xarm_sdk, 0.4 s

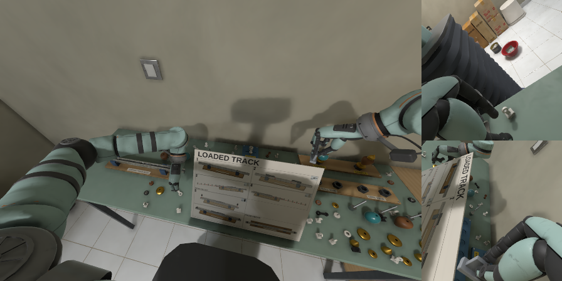R 436 -232 318, 0 0 -100, 50 87 0, 0, tips 12 32 105, 15 44 106, 5 38 53. L 354 220 100, -3 7 -100, 97 22 -1, 13, tips 13 -21 104, 13 -57 105, 6 -37 62. Base. Head 11 41. Camera 115 16 644, 68 15 -71, 20 -98 -2
right.set_servo_cartesian([436.2, -232.0, 318.4, 179.9, -0.2, 150.0])
right.set_gripper_position(0)
right.move_thumb(12.3, 31.7, 104.7)
right.move_index(14.6, 44.2, 105.9)
right.move_middle(5.3, 37.6, 52.9)
left.set_servo_cartesian([354.4, 220.1, 100.4, -179.5, -4.5, 102.9])
left.set_gripper_position(142)
left.move_thumb(12.8, -20.9, 104.4)
left.move_index(12.7, -57.4, 105.1)
left.move_middle(5.6, -36.6, 61.9)
base.move(0.0, 0.0, 0.0)
head.move(11.4, 41.2)

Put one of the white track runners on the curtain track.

right.set_servo_cartesian([436.3, -232.1, 318.4, 180.0, -0.1, 150.0])
right.move_thumb(14.1, 41.4, 101.8)
right.move_index(15.7, 35.2, 102.0)
right.move_middle(5.3, 37.7, 52.8)
left.set_servo_cartesian([289.5, 201.5, 66.8, -179.9, -0.1, 109.9])
left.set_gripper_position(143)
left.move_thumb(12.9, -20.7, 104.4)
left.move_index(12.6, -57.0, 105.1)
left.move_middle(5.6, -36.7, 62.1)
base.move(0.0, 0.2, 0.0)
head.move(11.3, 41.3)
